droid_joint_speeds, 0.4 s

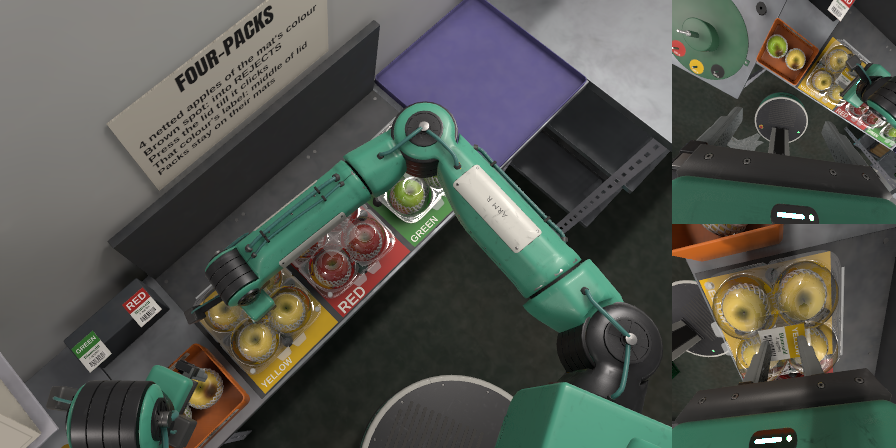R joints 90 33 -100 94 89 -80 -6, 618 -142 107, 1 -1 -100, 92 -39 1, 37. L joints 113 25 -87 89 -69 103 -113, 575 74 406, 0 0 -100, 0 -100 0, 110. Torso joints 679. Base. Camera 380 -12 1193, 13 -29 -95, -92 -40 0

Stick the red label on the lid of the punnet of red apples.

[0.26, -0.08, -0.06, 0.36, -0.30, -0.07, 0.48, 0.67, 0.01, 0.00, 0.00, -0.01, 0.01, 0.01, 0.00, 0.00, -0.007, 0.000, 0.000, 0.000]
